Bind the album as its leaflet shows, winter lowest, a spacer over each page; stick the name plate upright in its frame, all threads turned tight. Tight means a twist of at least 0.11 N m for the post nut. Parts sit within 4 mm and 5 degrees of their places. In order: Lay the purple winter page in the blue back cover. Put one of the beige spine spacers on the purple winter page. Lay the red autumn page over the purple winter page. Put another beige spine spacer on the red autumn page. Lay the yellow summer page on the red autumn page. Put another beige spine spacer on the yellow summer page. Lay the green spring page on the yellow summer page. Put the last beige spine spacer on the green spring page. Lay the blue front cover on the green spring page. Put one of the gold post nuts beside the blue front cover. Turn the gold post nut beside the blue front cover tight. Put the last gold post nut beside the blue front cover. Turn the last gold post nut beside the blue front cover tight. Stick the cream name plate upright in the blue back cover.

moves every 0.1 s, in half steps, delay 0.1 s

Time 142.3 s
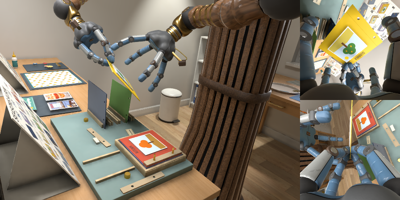C523 R465556476572559462461579548001t500491679i512501678m501512678r490501679e444474595 L491559465431569478530500405195t500610679i610500679m500390679r390500679e573488384

L496504499t500497500i498500500m500503500r502500500
L485516495501500503500t500496502i494500502m500506502r506500502
L477524493503500503500t500498500i498500500m500502500r502500500
L475526492503502503500t500499500i499500500m500501500r502500500
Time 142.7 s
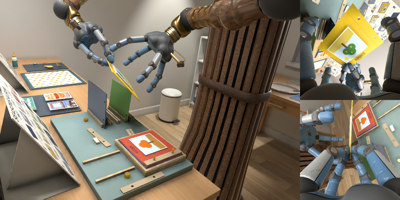C523 R465556476572559462460579548001t500491679i512501678m501512678r490501679e444474595 L490560465431569478530500405195t500608679i608500679m500392679r392500679e572489385

L477524493503502503500t500496501i495500502m500505502r506500502
L483518495t500501500i501500500m500499500r499500500
L489514496t500498501i496500501m500504501r504500501
L489512496t500501499i502500498m500498498r498500498
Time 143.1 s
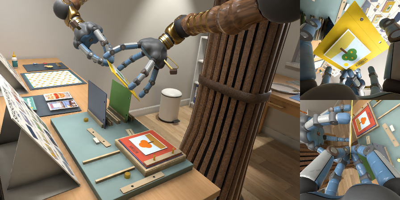C523 R465556476571559462460579548001t500491679i512501678m501512678r490501679e444474595 L484566463430568480530503405188t500604680i604500681m500396681r397500680e573490385

L493508496t500499500i501500500m500499500r500499500
L499504497t500495500i495500501m500505501r505500501
Lt500501499i501500499m500499499r498500499
Lr498500499
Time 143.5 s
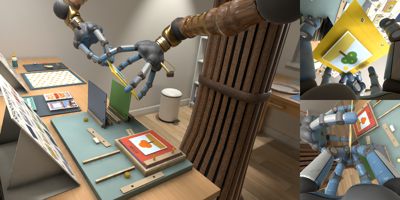C523 R465556476571559462460579548001t500491679i512501678m501512678r490501679e444474595 L481568462430568480530503405188t500604680i604500680m500396680r397500680e572490386

Lt500497499i501500498m500499498r500500498
Rt500527481i471494480m495469478r534499474 Lt500495500i497500499m500503499r503500499
Lt500495500i496500500m500504500r504500500
Lt500497500i495500500m500505500r505500500
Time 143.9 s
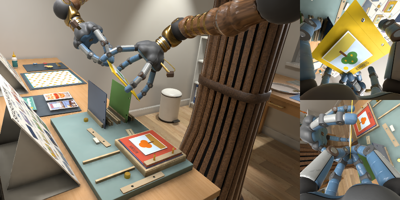C523 R465556476571559462460579548001t500491679i512501678m501512678r490501679e444474595 L481568462430568480530503405183t500600679i602500679m500398679r399500679e572490386

Li495500500m500505500r505500500
Lt500498500m500505500r505500500
Lt500498500i495500500m500499500r505500500
Lt500502500i495500500m500499500r505500500
Lr505500500
Li495500500r505500500
Lt500501500i495500500r505500500
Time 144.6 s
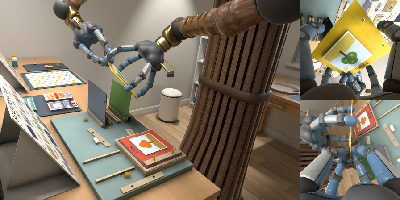C523 R465556476572559462460579548001t500492679i512501678m501512678r490501679e444474595 L481568462430568480530503405178t500599679i592500679m500401679r409500679e572490386

Li495500500r505500500
Li495500500r505500500
Rt500527480i471493480m494470478 Li495500500r505500500
Li495500500r505500500
Li495500500r501500500
Lt500494500i498500500m500503500r503500500
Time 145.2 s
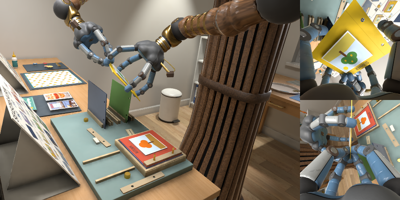C523 R465556476572559462460579548001t500491679i512501678m501512678r490501679e444474595 L481568462430568480530503405179t500600679i584500679m500401679r416500679e572490386

Lt500491501i493500501m500508502r508500501
Lt500491501i492500501m500510502r510500501
Li491500501
hold
Ri472493481m493470479
Li493500500
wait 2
Rt500515491i485496491m496484490r518499488
Rt500499500i499500500m500499500r501500500
Ri501500500m500501500r499500500
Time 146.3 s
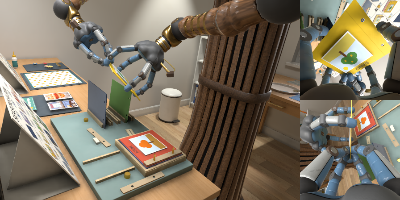C523 R465556476572559462460579548002t500490679i512501679m501513679r489501679e444474595 L481568462430568480530503405173t500596679i583500679m500403679r417500679e572490386

Rt500499500i501500500m500501500r499500500
Rt500499499i502499499m499502499r499501499
Rt500498499i502499499m499502499r498501499
Rt500488500i509499499m499509499r492500499
R504498501502500501500t500486500i512498500m499512500r489500499
Rt500491500i509499501m500508501r491499500
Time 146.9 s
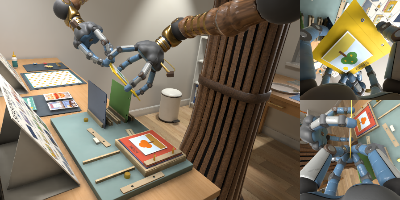C523 R465556476572559462461579548012t500485679i516501678m500516678r485501679e444474595 L481568462430568480530503405173t500596679i583500679m500403679r417500679e572490386

R503498499t500498499i503499501m500502501r496499500
Rt500502500i498500501r499499501
Rm500498500
R499494502
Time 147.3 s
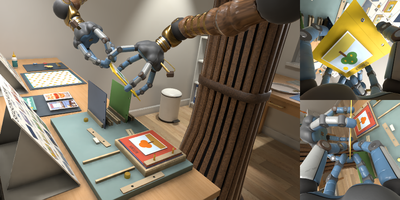C523 R465556476571559463460578548027t500477679i524500679m500524679r477500679e444474595 L481568462430568480530503405173t500596679i583500679m500403679r417500679e572490386

R489486507r501500500
R479480512e494486498 L508504496501500496500
R474474517e494482500 L516514488505496491500
R481480519497498503500e498488508 L526528477509492484500
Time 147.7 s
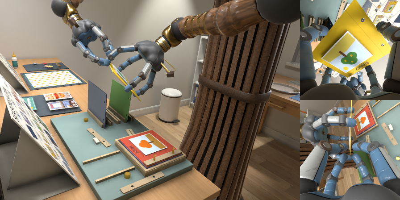C523 R462554478571559463460578548025t500478679i522500679m500523679r478500679e443472596 L482569462431569480530503405173t500596679i583500679m500403679r417500679e572490386

R495496522495496509500 L538542466512490475500e519484481
R507512530493494517500 L545552458515488467500e520480477
R512520542488490525500 L549560453516488463500e521482480
R516526555483486532500 L551562451517486461500i492499500r508499500e519480479
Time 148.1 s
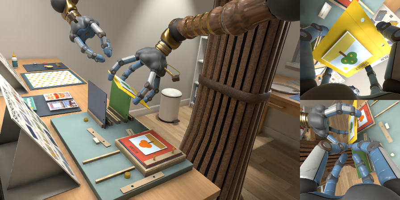C523 R459553483568563462454577544025t500478679i522500679m500523679r478500679e444469601 L489578455445582482538505407173t500596679i583500679m500403679r417500679e577488382

R517532566481484538500 L553562452519486462500e516480482
R516536574480484542500 L551562451519486462500e513482485
R518536575478484543500 L549562451519486462500e507486490
R519534573478484541500 L549558453516486463500e502490494
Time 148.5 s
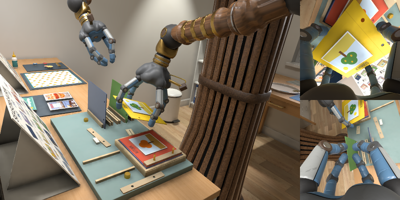C523 R461561497553574460429565527025t500478679i522500679m500523679r478500679e450467618 L501593445472595489549505413173t500596679i583500679m500403679r417499679e582485378

R518534569481484540500 L543554457515488467500e496496499
R515532559483486534500 L534548467512492475500
R512530548487488527500 L521542480507496483500
R510530533491492520500 L511528491502498492500
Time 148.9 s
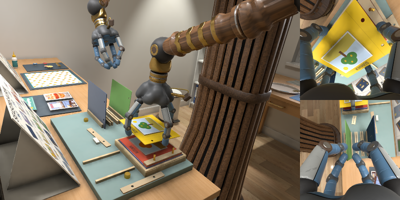C523 R464569512535581452411544509025t500478679i522500679m500523679r478500679e462466636 L511606436496600499557501418173t500595679i583500679m500403679r417499679e583484378

R507534517
R504528506499500504500 L503502499
hold
hold
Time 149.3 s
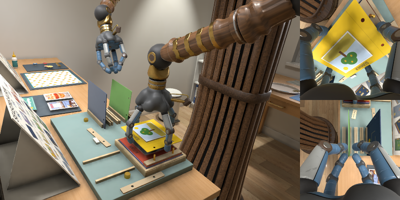C523 R465576516529581450407536504025t500478679i522500679m500523679r478500679e467469641 L512610435499600500558500418173t500595679i583500679m500403679r417499679e582486379

hold
hold
L504498487
L505500472
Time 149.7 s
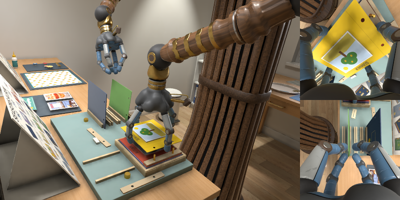C523 R465576516529582450407535504025t500478679i522500679m500523679r478500679e467469641 L512610435499600500558500418173t500595679i583500679m500403679r417499679e582486379

L506500468
L506502475
L503504484
L502506494
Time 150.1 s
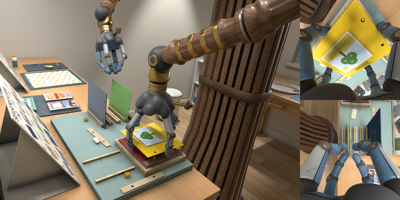C523 R465576516529582450407535504025t500478679i522500679m500523679r478500679e467469641 L512610429499600500558500418173t500595679i583500679m500403679r417499679e585484377

L502508501
L504510501
L504510501
L503510499
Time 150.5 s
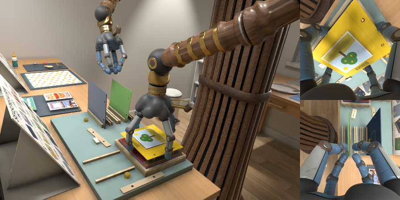C523 R465576516529582450407535504025t500478679i522500679m500523679r478500679e467469641 L512613429499600500558500418173t500595679i583500679m500403679r417499679e585486378

L503510499
L502508501
L502504501
hold
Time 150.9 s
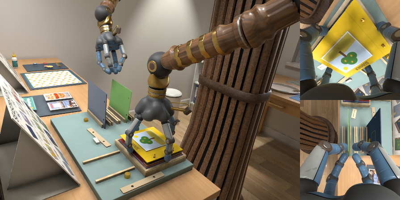C523 R465576516529582450407535504025t500478679i522500679m500523679r478500679e467469641 L512615429499600500558500418173t500595679i583500679m500403679r417499679e584487379

hold
L504504501t500492501i491499500m499511502r510500500
L504508501t500493501m499509502r509500500
L502506501t500498500i497500500m500503500r503500500
Lt500501500i501500500m501500500r499500500
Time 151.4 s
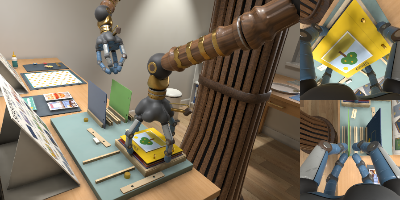C523 R465576516529582450407535504025t500478679i522500679m500523679r478500679e467469641 L512616429499600500558500418173t500595679i582499679m500403679r417500679e584488379

Lt500502500i502500500m501499500r499500500
L503498499t500502500i502500500m500498500r498500500
Lt500503500i503500500m500498500r498500500
L503496499t500505500i508500500m500495500r493500500
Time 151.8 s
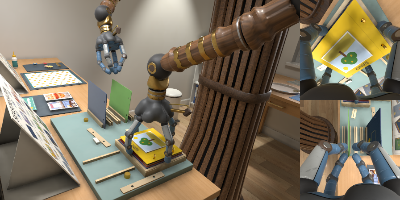C523 R465576516529582450407535504025t500478679i522500679m500523679r478500679e467469641 L512616429499600500558500418178t500598679i585499679m500400679r414500679e584488379

L504492499t500508500i517500500m500491500r484500500
L504484501t500507501i521500500m500492500r480500500e496488494
L502470501502498501500t500508500i517501500r483500500e497480491
L501460496t500495501i495501500m500505501r505500500
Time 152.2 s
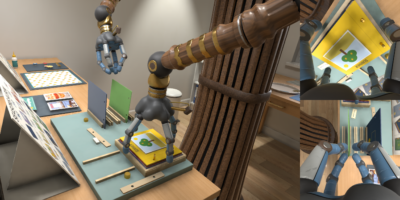C523 R465576516529582450407535504025t500478679i522500679m500523679r478500679e467469641 L512613429499600500558500418195t500607679i604499679m500391678r396500679e584487378

L500464485500494500500t500481500i488500500m500512501r512500500
L497476476500488500500t500483500m500513500
L495482469500484500500i492500499m500511499r509500499
L493484462500480500500i489500500m500510499r511500500
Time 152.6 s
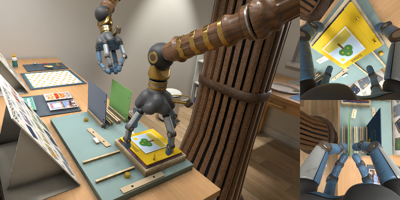C523 R465576516529582450407535504025t500478679i522500679m500523679r478500679e467469641 L511607425499600500563501423168t500591680i595500679m500403679r406500679e586483376

L491488455500476500500t500499499i489500500m500512500r512500500
L491492449500474500500t500496499i488500500m500513500r513500500
L490492446500472500500t500493500i488500500m500513500r512500500
L489492444500470500500t500491500i488500500m500512500r512500500
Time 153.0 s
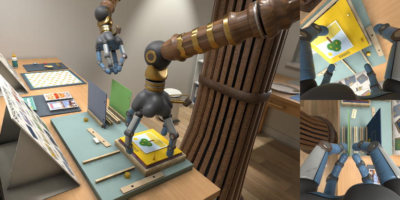C523 R465576516529582450407535504025t500478679i522500679m500523679r478500679e467469641 L509604415499600500577501436151t500588679i581500679m500417679r420500679e590482374

L487490441500470500500t500491500i488500500m500512500r512500500e506496496
L487490441500470500500t500491500i488500500m500512500r512500500e503496497
L487490443499470502500t500491500i488500500m500512500r512500500e504500499
L491492444499472502500t500491500i488500500m500512500r512500500
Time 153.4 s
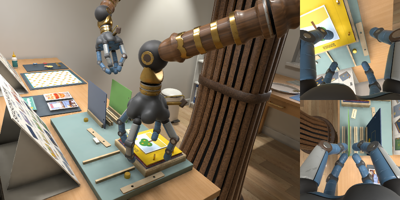C523 R465576516529582450407535504025t500478679i522500679m500523679r478500679e467469641 L505603402500600500589501455125t500577679i567500679m500431679r434500679e593481373

L491492449500474500500t500490500i488500500m500512500r512500500
L492494453500476500500t500488500i488500500m500512500r512500500
L492496460498478499500t500488500i488500500m500512500r512500500
L495500465498482499500t500488500i488500500m500512500r512500500
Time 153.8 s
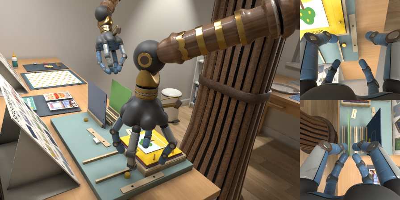C523 R465576516529582450407535504025t500478679i522500679m500523679r478500679e467469641 L503601392499600500596501472102t500566679i555500679m500444679r446500679e594482373

L495506475499488502500t500488500i488500500m500512500r512500500
L497510484499490502500t500488500i487500500m500512500r512500500
L501516490t500488500i487500500m500512500r512500500
L502518494500498500500t500488500i487500500m500512500r512500500
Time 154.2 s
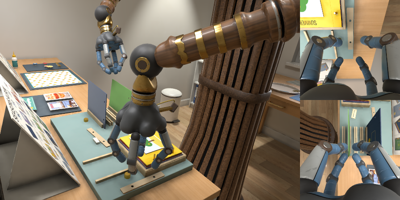C523 R465576516529582450407535504025t500478679i522500679m500523679r478500679e467469641 L502603386500600500599500483069t500548679i539500679m500460679r462500679e594483374

L501512496t500488500i494500500m500511500r506500500
Lt500488500i495500500m500505500r505500500
Lt500494500i497500499r502500499
L504498501t500498498i492500497m500506497r507500497
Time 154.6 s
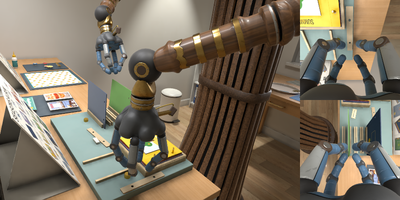C523 R465576516529582450407535504025t500478679i522500679m500523679r478500679e467469641 L501606386500600500599500484045t500535679i530500679m500470679r470500679e593485375

Lt500498500i499500500m500502500r501500500
Lt500498500i499500500m500502500r501500500
Lt500495499i496500498m500504498r504500498
Lt500499500i502500500m500500501r499500500
Li501500500m500501500r500501500
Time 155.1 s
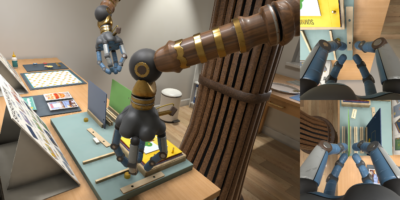C523 R465576516529582450407535504025t500478679i522500679m500523679r478500679e467469641 L502605386500600500599500484035t500529678i524500677m500474677r475500677e593485375

Lt500498499i498500499m500503499r503500499
Lt500499500i502500501m500499500r498500501
Li499500500m500501499r501500500
L503502499t500497499i496500498m500504498r503500498
L497518497t500495498i492500497m500508497r507500497e483506507
L493536496500498500500t500501501i502500501m500498501r498500501e474516515
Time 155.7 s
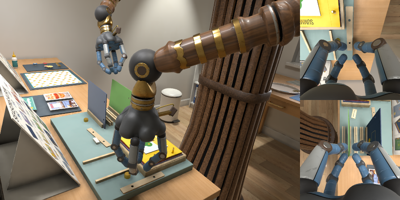C523 R465576516529582450407535504025t500478679i522500679m500523679r478500679e467469641 L501606385500600500599500484033t500528678i525500677m500476677r476500677e593485375

L494546494t500500501i500500501m500500501r500500501e474526521
L497548495t500502502i507500503m500493503r493500503e478528522
L501542498
L502534501
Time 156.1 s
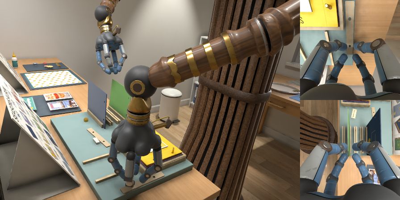C523 R465576516529582450407535504025t500478679i522500679m500523679r478500679e467469641 L500617384500600501599500485032t500527678i525500678m500476678r475500678e589490379

L502526501
L502520501
L503510499
hold
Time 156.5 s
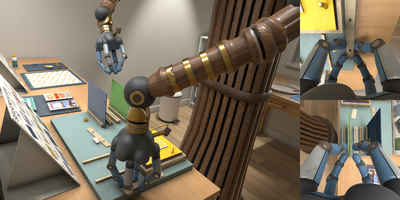C523 R465576516529582450407535504025t500478679i522500679m500523679r478500679e467469641 L500622385500600500599500485035t500527679i527500679m500473679r472500679e587494382

Lt500497500i497500500m500502500r502500500
Lt500495500i495500500m500504500r504500500
Lt500495500m500505500r505500500
Lt500495500i494500500m500505500r500500499
Lt500495500i493500499m500505500r500500499
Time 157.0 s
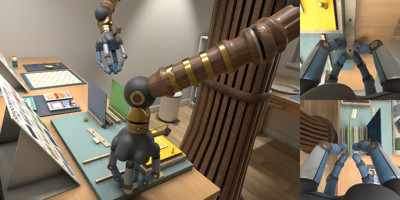C523 R465576516529582450407535504025t500478679i522500679m500523679r478500679e467469641 L500622385500600500599500485027t500523679i526500680m500476679r474500680e587494382

Lt500495500i494500500m500505500
L503502499t500494500i494500500m500505500
Lt500494499i498500499m499501499
Lt500497498i496500498m499504498r501500500
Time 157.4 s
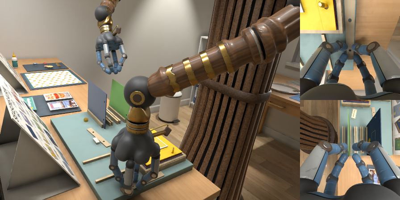C523 R465576516529582450407535504025t500478679i522500679m500523679r478500679e467469641 L500622385500600500599500485020t500520680i522500680m501479680r474500678e587494382

Lt500494496i491500495m499508495r506500497
L501502498m499509496r505500498
L503490499r504500498
L503476499
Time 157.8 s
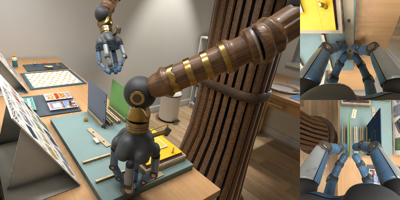C523 R465576516529582450407535504025t500478679i522500679m500523679r478500679e467469641 L500622385500600500599500484018t500519679i521498679m501480679r476501677e587494382

L502466501
L502458501e503476484
L504438501e507464477
L504418501e513456473
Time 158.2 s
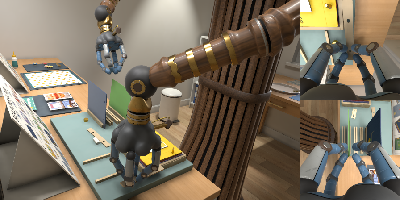C523 R465576516529582450407535504025t500478679i522500679m500523679r478500679e467469641 L500615384500600500599500484017t500519679i519497679m502481679r476501677e589490379

L502402501e514450471
L502396501e514446471
L504392501e513444473
L506394508e514446475
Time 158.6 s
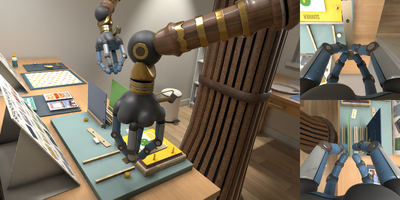C523 R465576516529582450407535504025t500478679i522500679m500523679r478500679e467469641 L500592385499600499599501485017t500518679i519496679m502482679r476502677e594479372

L517404531e515454480
L528422555e518466485
L538454577501502498500e515486492
L545490590e508506501
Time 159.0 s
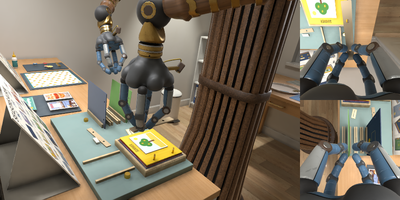C523 R465576516529582450407536504025t500478679i522500679m500523679r478500679e467469641 L504573393499600499599501485017t500518679i519496679m502482679r476502677e599468367

L541528587e501528509
L534558572e497544516
L521586545e493556523
L511598518e490556526
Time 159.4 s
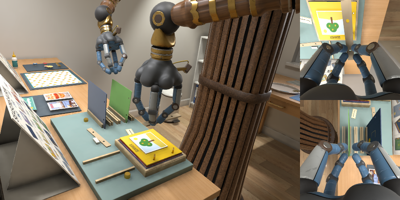C523 R465576516529582450407535504025t500478679i522500679m500523679r478500679e467469641 L512582410500600499599500484017t500518679i519496679m502482679r476502677e601473368

L505596504e488552525
L504584501e488544524
L504562501
L504540501
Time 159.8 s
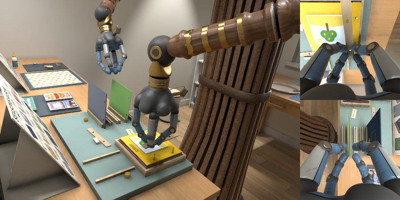C523 R465576516529582450407535504025t500478679i522500679m500523679r478500679e467469641 L512602411501600500599499484017t500518679i519496679m502482679r476502677e598484373

L502520501
hold
hold
hold
L509498492500506500500
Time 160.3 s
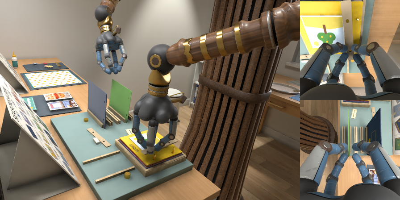C523 R465576516529582450407535504025t500478679i522500679m500523679r478500679e467469641 L512606411500600500599500484017t500518679i519496679m502482679r476502677e598488375

L515500486500510500500
L518500485502510501500
L517502487502510501500
L511504491
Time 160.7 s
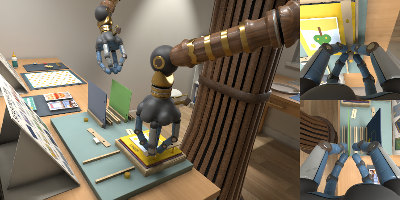C523 R465576516529582450407535504025t500478679i522500679m500523679r478500679e467469641 L515606408500600500597500477017t500518679i519496679m502482679r476502677e600486374

L505506497
L502508501
L501510503
L502510501
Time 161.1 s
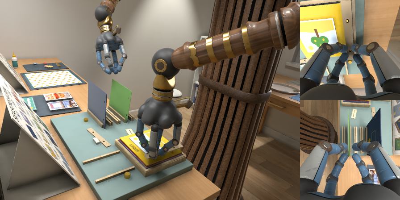C523 R465576516529582450407535504025t500478679i522500679m500523679r478500679e467469641 L515608408500600501597500476017t500518679i519496679m502482679r476502677e601486374

L502510501
L503510499500500500500
L503510499
hold
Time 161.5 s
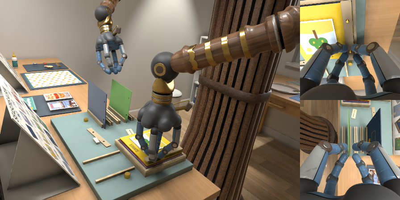C523 R465576516529582450407535504025t500478679i522500679m500523679r478500679e467469641 L515611408500600501597500476017t500518679i519496679m502482679r476502677e600488375

hold
hold
R506518502499500502500 L502506501t500490495i486504493m498513493r511498495
R510536503496500505500e506522496 L502512501t500486492i481504489m498518489r516498491e489502503
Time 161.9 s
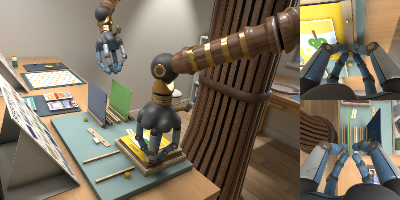C523 R465576516529582450407535504025t500478679i522500679m500523679r478500679e467469641 L515611408500600501597500476017t500518679i519496679m502482679r476502677e600488375

R508540502 Lt500492494i487504492m498512492r512498494
R504534501 Lt500502498i501504498m497499498r502497499
R500532500499500502500 Lt500509500i510504501m496490501r495496502
R501530498 L504496499t500510501i511504502m496488502r493496503
